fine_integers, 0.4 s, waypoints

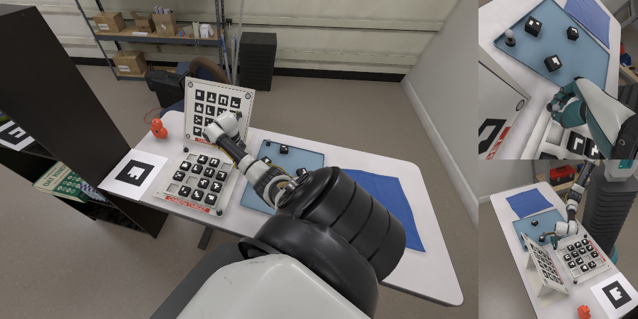R 391 -479 51, 27 8 -96, -92 -28 -28, 7, tips 14 36 124, 25 59 125, 6 58 125, -10 43 56, -22 42 51. Base. Head -50 51. Camera 43 -62 732, 40 -48 -78, -77 -64 0
39079,-47891,5057,-23312,17323,-2534,721,1437,3622,12415,2537,5894,12549,584,5791,12480,-1001,4289,5577,-2193,4190,5090,0,0,0,-8739,8914

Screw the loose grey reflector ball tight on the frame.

38983,-48008,5067,-23309,17363,-2444,1163,1420,3255,12436,2570,6231,12567,610,6125,12465,-1013,4316,5560,-2131,4109,5144,-2,2,0,-8744,8915
